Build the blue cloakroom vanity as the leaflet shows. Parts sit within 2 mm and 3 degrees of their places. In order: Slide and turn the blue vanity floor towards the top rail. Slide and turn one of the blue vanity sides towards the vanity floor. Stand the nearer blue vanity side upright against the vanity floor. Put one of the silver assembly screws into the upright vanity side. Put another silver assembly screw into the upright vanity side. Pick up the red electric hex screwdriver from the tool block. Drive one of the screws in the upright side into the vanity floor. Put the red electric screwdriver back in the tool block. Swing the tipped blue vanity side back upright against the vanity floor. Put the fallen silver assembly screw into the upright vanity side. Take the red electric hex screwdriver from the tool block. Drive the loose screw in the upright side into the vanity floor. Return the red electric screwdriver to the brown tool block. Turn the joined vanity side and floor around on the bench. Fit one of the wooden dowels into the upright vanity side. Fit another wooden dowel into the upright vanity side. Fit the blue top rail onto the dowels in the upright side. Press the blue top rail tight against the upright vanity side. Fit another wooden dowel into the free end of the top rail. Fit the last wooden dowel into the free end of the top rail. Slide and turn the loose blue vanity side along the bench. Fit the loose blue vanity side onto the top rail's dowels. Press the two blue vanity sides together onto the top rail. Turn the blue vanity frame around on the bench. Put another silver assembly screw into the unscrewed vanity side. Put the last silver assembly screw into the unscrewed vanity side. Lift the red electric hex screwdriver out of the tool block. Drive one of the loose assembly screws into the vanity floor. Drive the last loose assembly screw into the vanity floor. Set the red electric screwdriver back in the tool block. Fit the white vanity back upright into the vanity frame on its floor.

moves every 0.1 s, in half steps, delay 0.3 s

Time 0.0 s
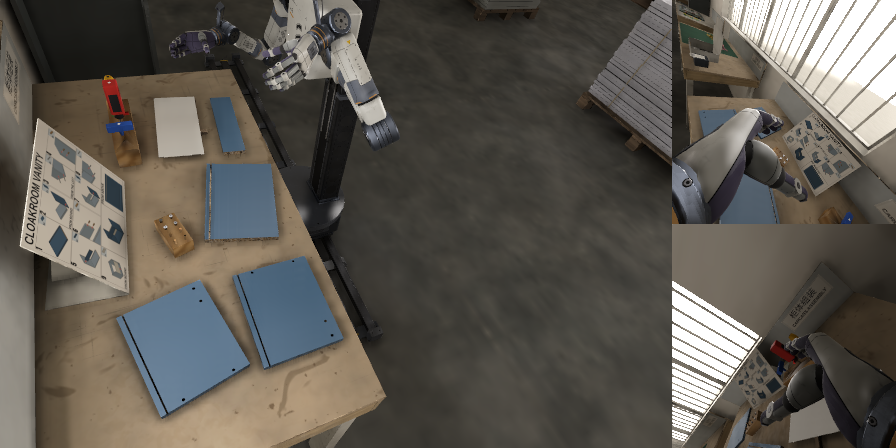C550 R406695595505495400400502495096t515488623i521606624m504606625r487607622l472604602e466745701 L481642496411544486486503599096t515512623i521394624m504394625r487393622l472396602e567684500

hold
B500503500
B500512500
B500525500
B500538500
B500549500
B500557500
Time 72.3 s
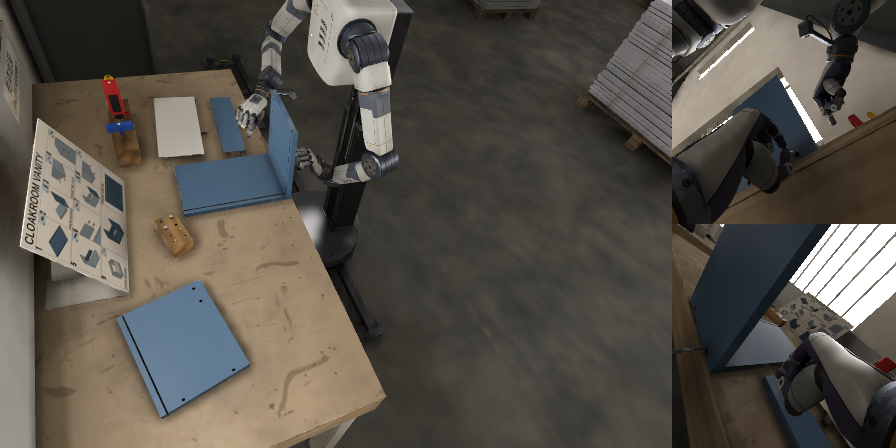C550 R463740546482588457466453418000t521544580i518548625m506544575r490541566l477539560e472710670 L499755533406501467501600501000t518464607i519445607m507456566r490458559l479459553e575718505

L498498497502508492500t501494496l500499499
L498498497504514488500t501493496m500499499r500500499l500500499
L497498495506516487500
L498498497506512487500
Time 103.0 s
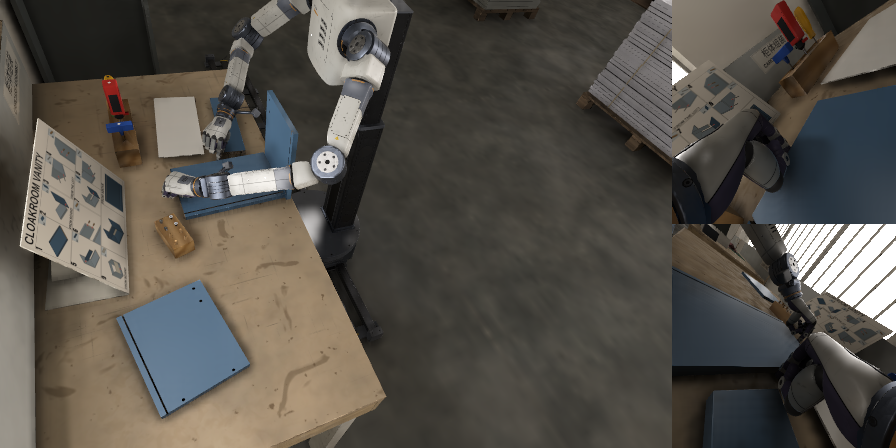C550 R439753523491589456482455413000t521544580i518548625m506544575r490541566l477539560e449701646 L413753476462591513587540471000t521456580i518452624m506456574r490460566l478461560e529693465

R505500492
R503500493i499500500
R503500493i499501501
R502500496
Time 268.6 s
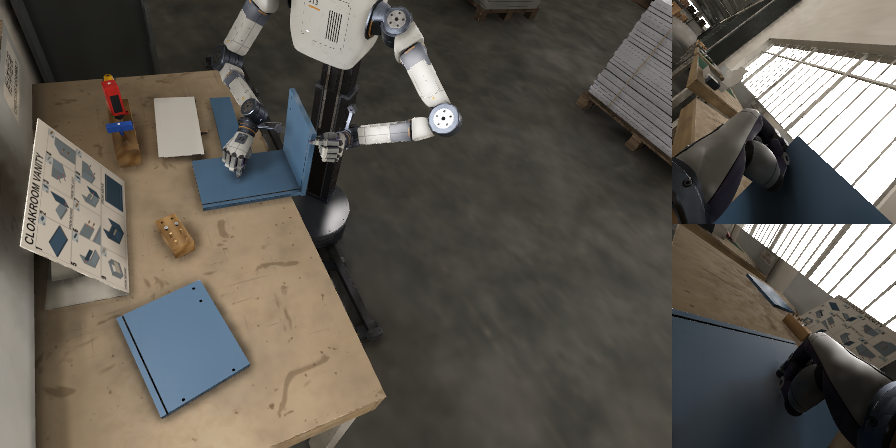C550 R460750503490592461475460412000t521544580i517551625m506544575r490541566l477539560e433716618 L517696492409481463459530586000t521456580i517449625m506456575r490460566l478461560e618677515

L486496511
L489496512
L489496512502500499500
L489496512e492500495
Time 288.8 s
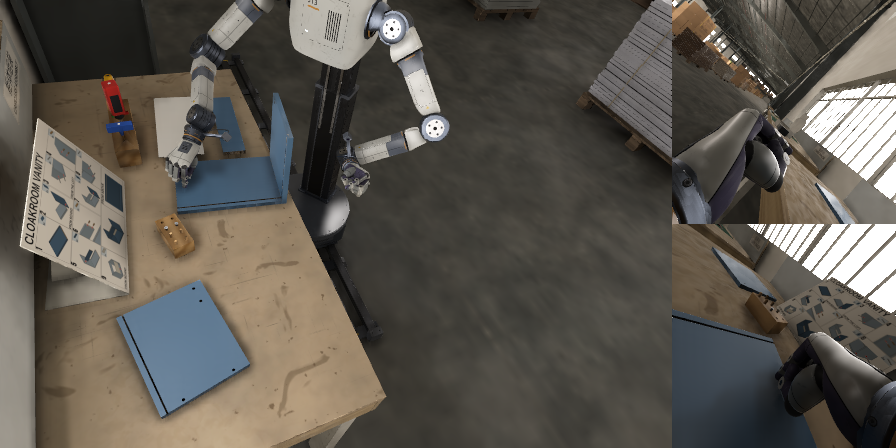C550 R420750484490593464474462411000t521544580i517546624m506544575r490541566l477539560e419702604 L550726478450491414416531545000t521456580i517452624m506456575r490460566l478461560e621699537

R506508487
hold
R504508495i499505501
hold
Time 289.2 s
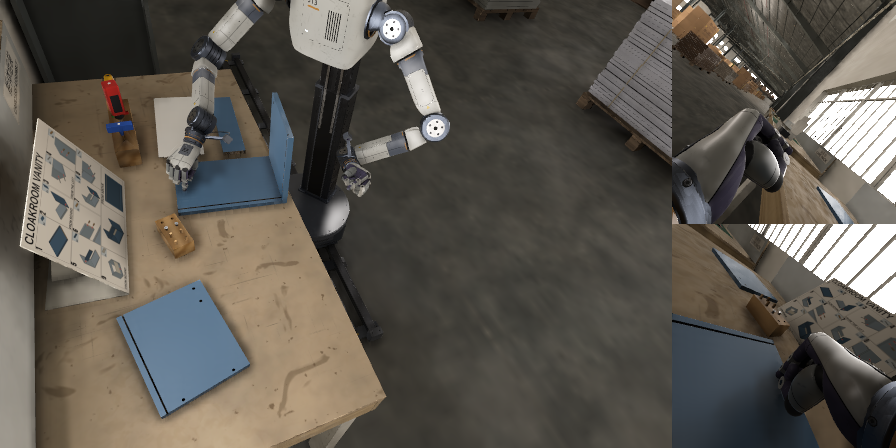C550 R421750481489593464474462411000t521544580i517548624m506544575r490541566l477539560e420702602 L550726478451491414416531545000t521456580i517452624m506456575r490460566l478461560e621699537

hold
Ri499505501
hold
hold
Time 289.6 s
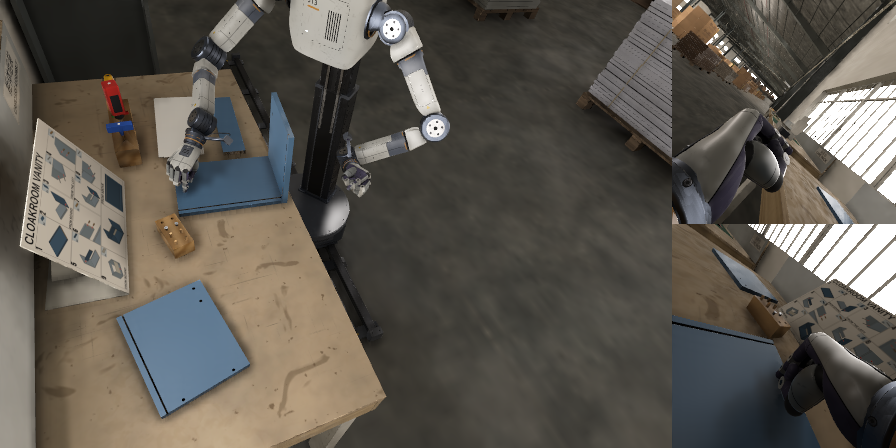C550 R421750480489593464474462411000t521544580i517549625m506544575r490541566l477539560e421702601 L550726478451491414416531545000t521456580i517452624m506456575r490460566l478461560e621699537

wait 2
R501498502
R499488506i499503501
R491482527
R481480552i500499500
R472488579
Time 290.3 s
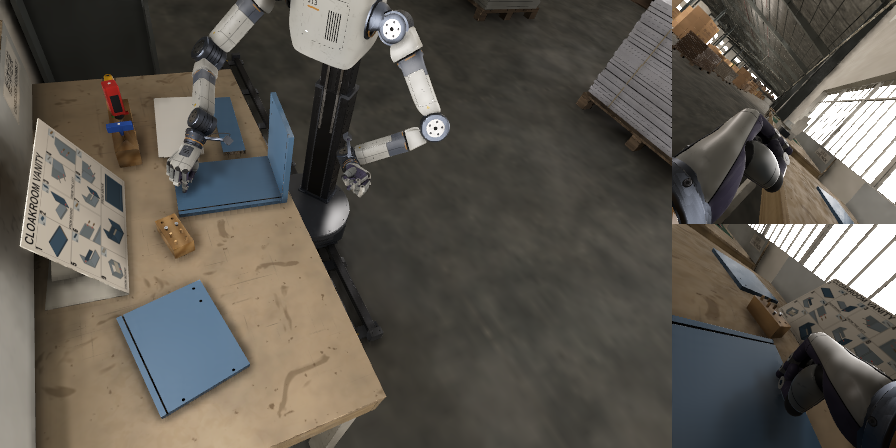C550 R421749481490593464474463411000t521544580i517550625m506544575r490541566l477539560e420702601 L550726478451491414416531545000t521456580i517452624m506456575r490460566l478461560e621699537

R466492592i501497499
R467498597 L500500500
R467500594i500499500e464474589
R472504582e471474578
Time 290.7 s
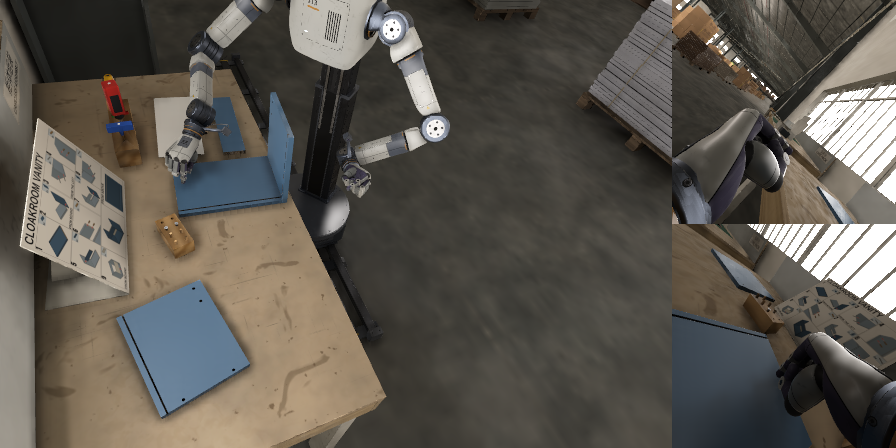C550 R417746492489593464474463411000t521544580i517549625m506544575r490541566l477539560e414700615 L550726478451491414416531545000t521456580i517452624m506456575r490460566l478461560e621699537

R476510567e481478564
R486520542
R492528521
R497530507
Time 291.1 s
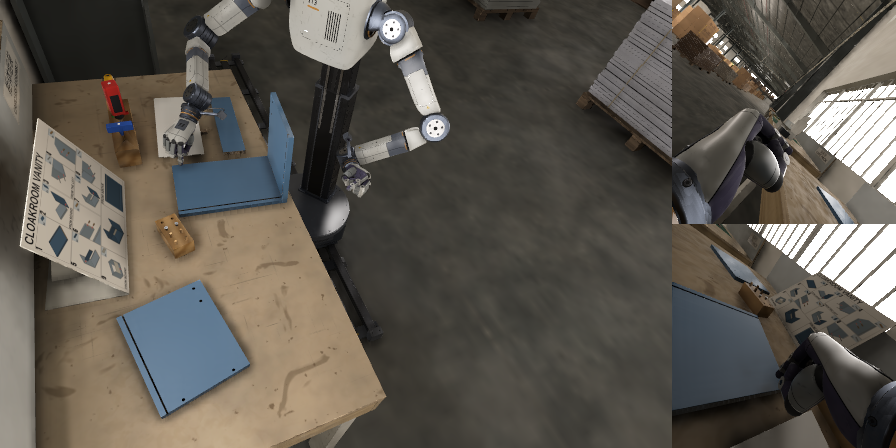C550 R411747510489593464474463411000t521544580i517548624m506544575r490541566l477539560e408696631 L550726478450491414416531545000t521456580i517452624m506456575r490460566l478461560e621699537

R499522498
R502512492
R506504487
R506500484
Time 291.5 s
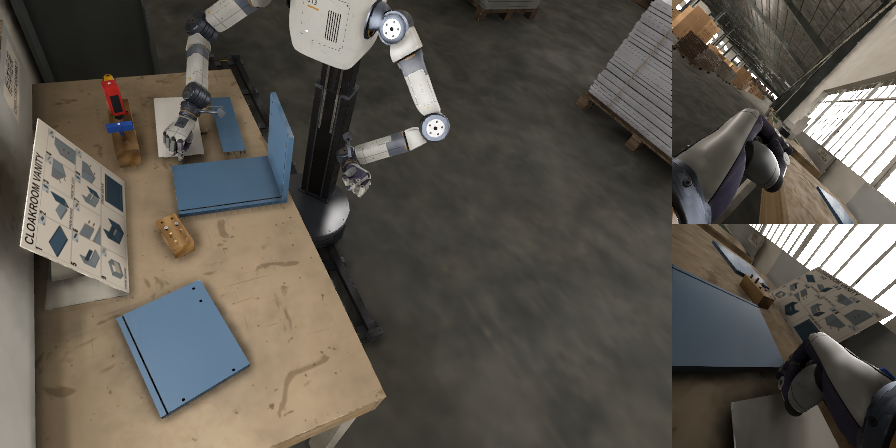C550 R410751514490593464474463411000t521544580i517547624m506544575r490541566l477539560e410697633 L550726478451491414416531545000t521456580i517452624m506456575r490460566l478461560e621699537

R507500481
R507500481
R509500480
R510500482i500503501
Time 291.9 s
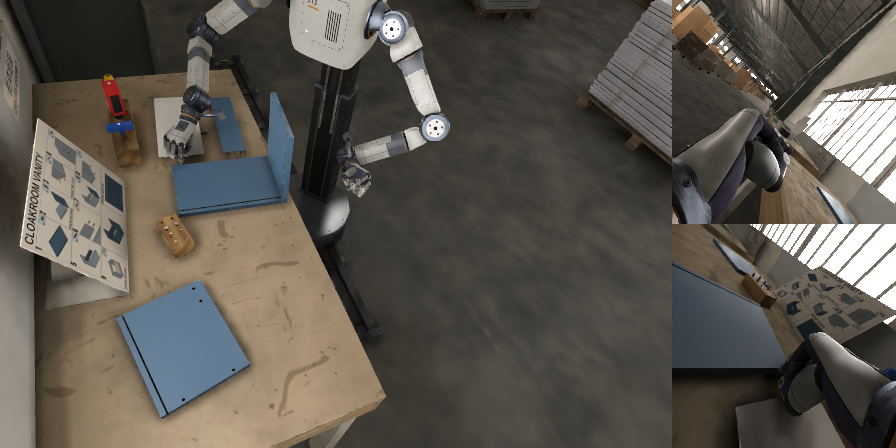C550 R410752512489593464474463411000t521544580i517546624m506544575r490541566l477539560e411698631 L550726478451491414416531545000t521456580i517452624m506456575r490460566l478461560e621699537

R508500483
R508500486i499504501
R506498487
hold
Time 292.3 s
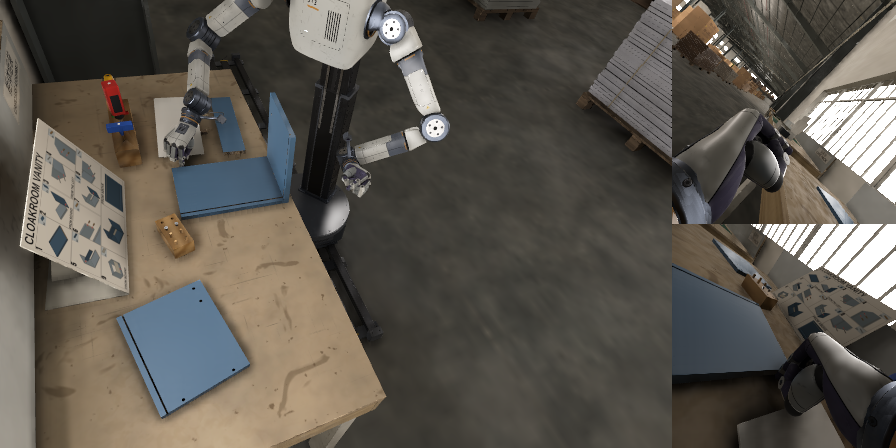C550 R412753509489593464474463411000t521544580i518546624m506544575r490541566l477539560e412699628 L550726478451491414416531545000t521456580i517452624m506456575r490460566l478461560e621699537

hold
hold
R497490507i499505502
R495476515i499503501
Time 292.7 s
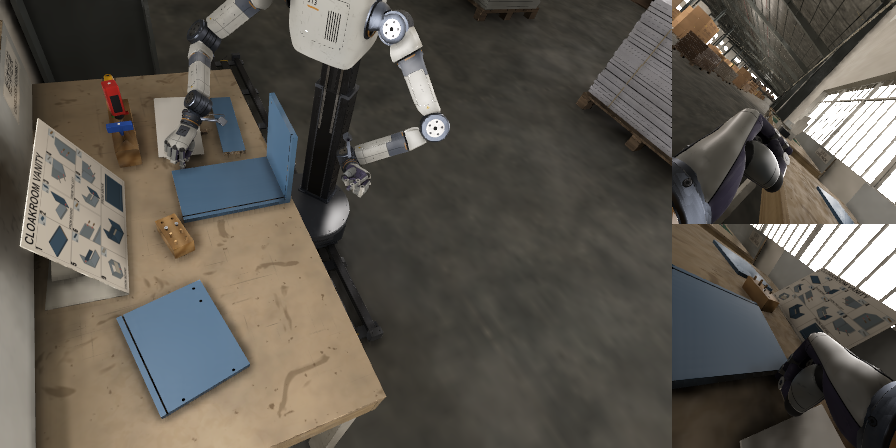C550 R412752507490593464474463411000t521544580i518546624m506544575r490541566l477539560e412700626 L550726478451491414416531545000t521456580i517452624m506456575r490460566l478461560e621699537

R496452519i500501500
R502434522
R520428528i500499500e473466524
R542434537
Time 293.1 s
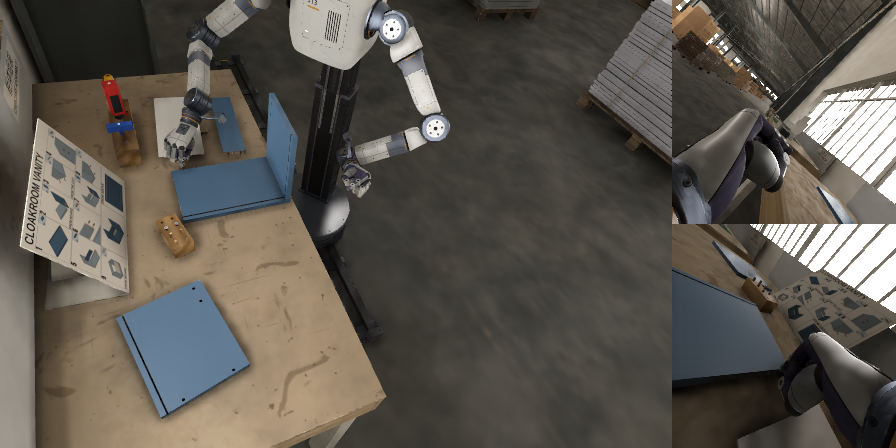C550 R412749508489593464474463411000t521544580i517549625m506544575r490541566l477539560e410697629 L550726478451491414416531545000t521456580i517452624m506456575r490460566l478461560e621699537

R561440544i500499500
R565448546
R555458538
R538472526
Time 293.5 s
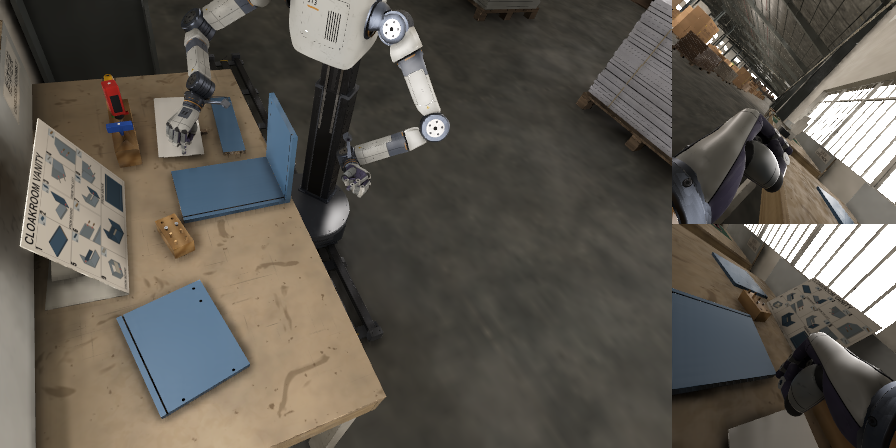C550 R417735514489593464474463411000t521544580i517548625m506544575r490541566l477539560e406692634 L550726478451491414416531545000t521456580i517452624m506456575r490460566l478461560e621699537

R520486513
hold
hold
hold
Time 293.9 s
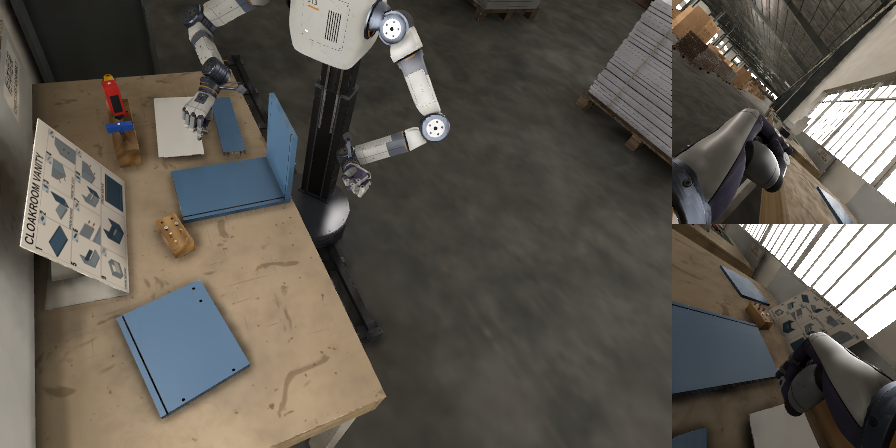C550 R427728521489593464474462411000t521544580i517548624m506544575r490541566l477539560e406692638 L550726478451491414416531545000t521456580i517452624m506456575r490460566l478461560e621699537

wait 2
R501500497
hold
R502502499
hold
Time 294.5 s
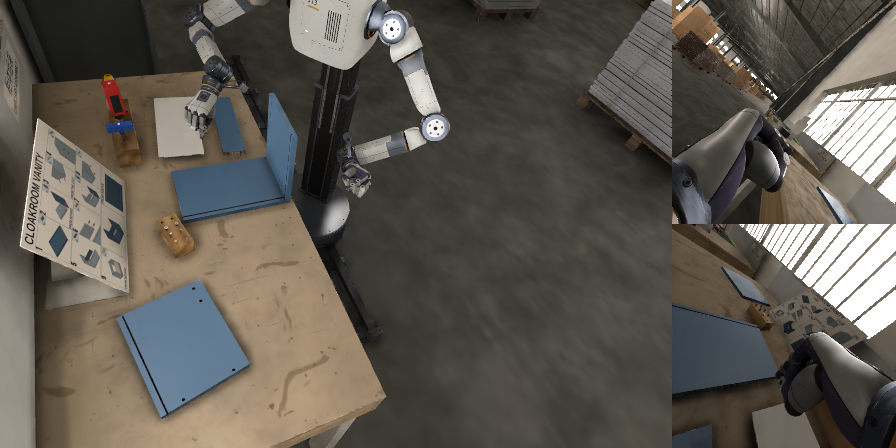C550 R428727521489593464474463411000t521544580i517548624m506544575r490541566l477539560e406692638 L550726478451491414416531545000t521456580i517452624m506456575r490460566l478461560e621699537

hold
hold
hold
L501500497500498504500
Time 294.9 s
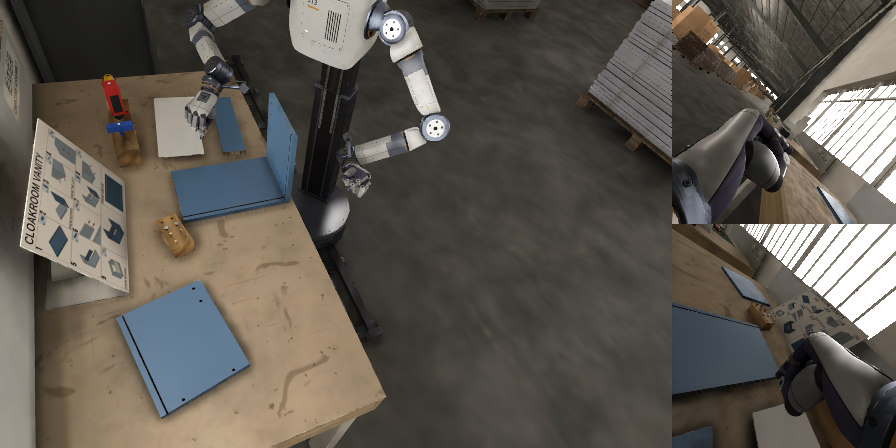C550 R428728521489593464474463411000t521544580i517548624m506544575r490541566l477539560e406692637 L550726478451491414416531545000t521456580i517452624m506456575r490460566l478461560e621699537

L503502493502498511500
L504502488504498517500
L508502483507498522500e499508510
L512504478507496529500e499512517
L517506475509494537500e498516520
L522508472509492544500e496516519
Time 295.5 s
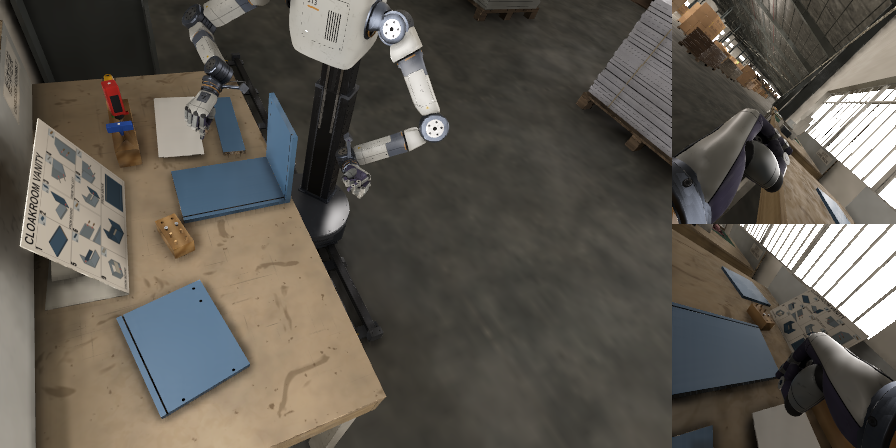C550 R428728521489593464474463411000t521544580i517548624m506544575r490541566l477539560e406692637 L551726476452488413413523544000t521456580i517452624m506456575r490460566l478461560e620700537

L530510469509490551500e497516521
L538514466509488558500e497516525
L547516466507484564500e498518530
L557520466504480571500e497520533
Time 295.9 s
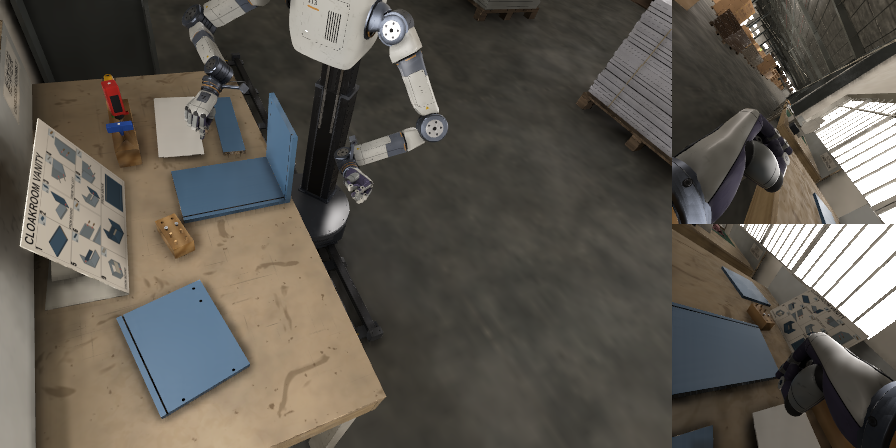C550 R428728521490593464474463411000t521544580i517548624m506544575r490541566l477539560e406692637 L555727471460482410409497541000t521456580i517452624m506456575r490460566l478461560e620703542

L566526470503476576500e497520537
L577530475501472580500e500518540
L587534480499468584500e499516543
L597540486495462589500e501516547
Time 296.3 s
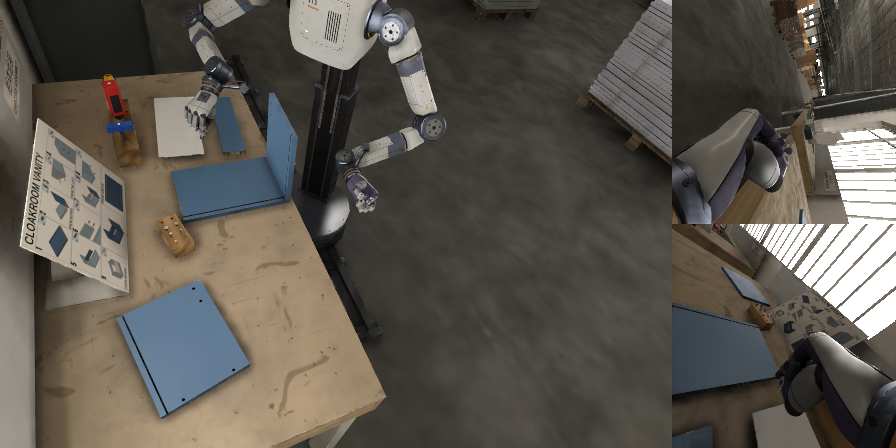C550 R428728521490593464474463411000t521544580i517548624m506544575r490541566l477539560e406692637 L566730463482472406416453529000t521456580i517452624m506456575r490460566l478461560e619707548

R500500500 L606544495489456590500e501516549
L611546503484452591500e502514551
L617548513480446588500e503512553
L621548523476442589500e504510554
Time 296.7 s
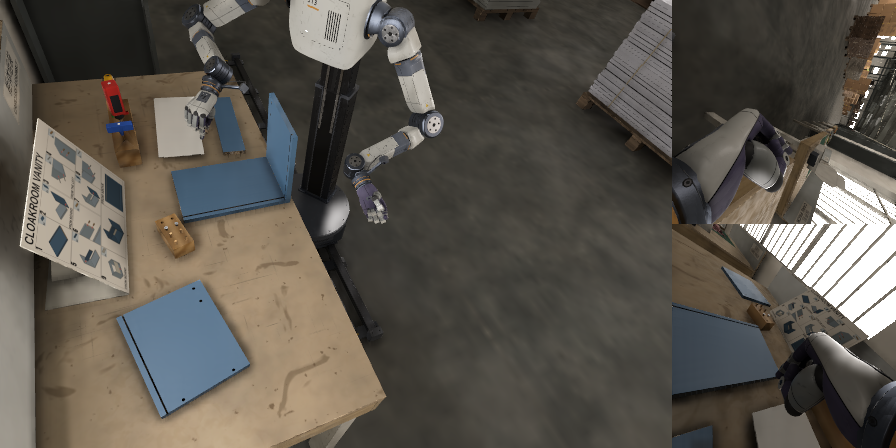C550 R428728521490593464474463411000t521544580i517548624m506544575r490541566l477539560e406692637 L586738459522472407452413515000t521456580i517452624m506456575r490460566l478461560e620711557

L622548532472438586500
L623544541468436584500
L623538548464434577500
L621532553461432572500e506498558
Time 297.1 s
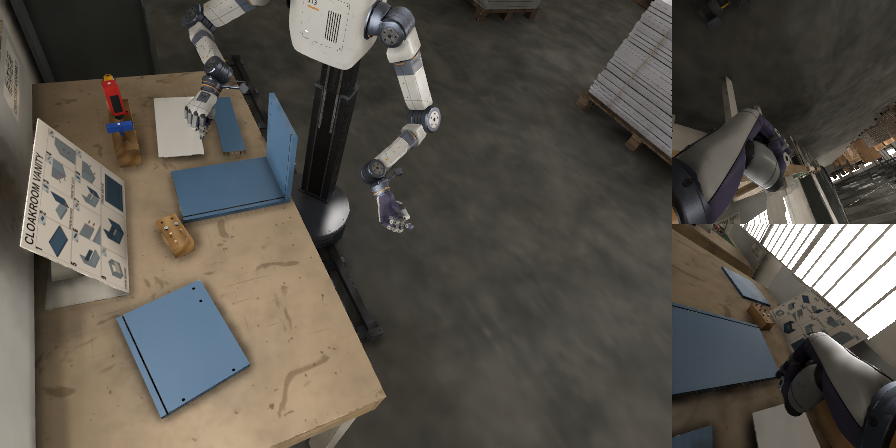C550 R428728521490593464474463411000t521544580i517548624m506544575r490541566l477539560e406692637 L611748463568489428506402521000t521456580i517452624m506456575r490460566l478461560e620713568

L619526557458430569500e508496557
L616516559457432563500e507494555
L610508561457434556500e504494554
L605500561457438551500e503490553
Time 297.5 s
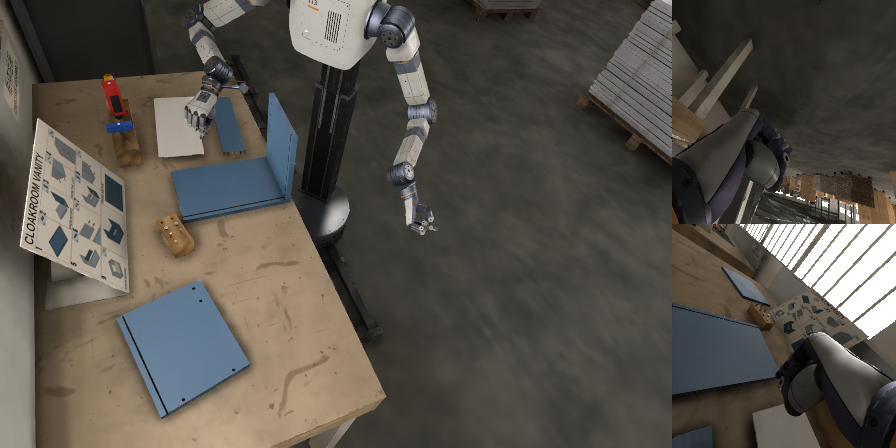C550 R428728521490593464474463411000t521544580i517548624m506544575r490541566l477539560e406692637 L637757474592520465537424554000t521456580i517452624m506456575r490460566l478461560e622713580

L600492560456440547500e503490550
L594486559456444540500e502490548
L588480556459450533500e503490543
L577478551463456528500e500490538
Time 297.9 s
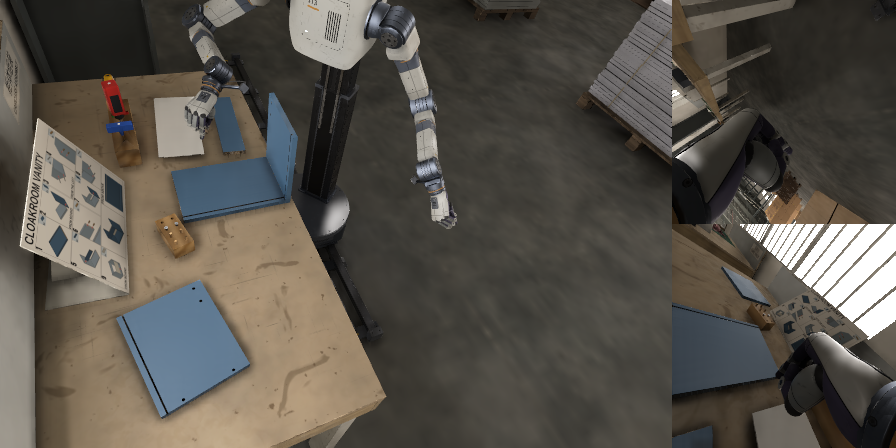C550 R428728521490593464474463411000t521544580i517548624m506544575r490541566l477539560e406692637 L659759487586551496528460587000t521456580i517452624m506456575r490460566l478461560e623711591

L569476546467460523500e501490532
L561476540471466518500e500490526
L550480534475474513500e498492523
L539482528480480510500e497494518
